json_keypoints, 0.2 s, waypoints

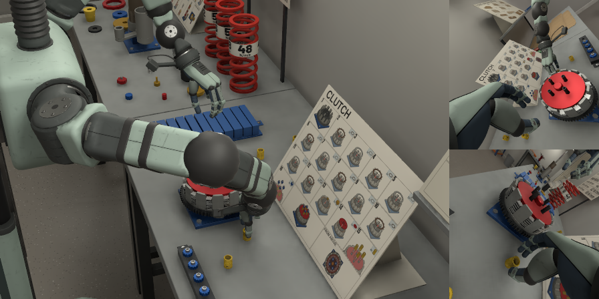R 430 -189 36, 0 0 -100, 25 97 0, 30, tips 13 18 105, 20 60 105, 5 61 105, -8 34 56. L 420 70 192, -2 -18 -98, -64 76 -12, 30, tips 12 -18 104, 20 -61 106, 6 -61 105, -8 -34 55. Base. Camera 7 -1276 1054, 27 78 -57, 94 -33 -1
{"right": {"points": [429.6, -188.6, 155.8, 423.6, -213.1, 35.9, 436.2, -164.9, 35.7], "thumb": [12.8, 18.4, 104.7], "index": [19.9, 60.5, 105.0], "middle": [5.3, 61.0, 105.5], "ring": [-8.2, 33.7, 55.5]}, "left": {"points": [423.0, 91.5, 310.4, 404.1, 88.8, 189.3, 436.1, 50.8, 195.5], "thumb": [12.2, -17.8, 104.3], "index": [19.7, -60.5, 105.7], "middle": [5.5, -60.6, 105.1], "ring": [-8.2, -33.5, 55.4]}, "base": [0.0, 0.0, 0.000]}

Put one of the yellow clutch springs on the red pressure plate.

{"right": {"points": [429.4, -188.7, 143.8, 425.1, -207.3, 23.8, 434.7, -170.7, 23.8], "thumb": [12.7, 24.4, 104.7], "index": [20.0, 54.0, 105.5], "middle": [5.3, 54.3, 105.5], "ring": [-8.2, 33.8, 55.0]}, "left": {"points": [423.4, 92.1, 310.3, 404.0, 88.7, 189.3, 436.1, 51.1, 195.5], "thumb": [12.3, -18.2, 104.4], "index": [19.7, -60.0, 105.7], "middle": [5.5, -60.1, 105.1], "ring": [-8.2, -33.5, 55.1]}, "base": [0.4, 0.9, 0.000]}
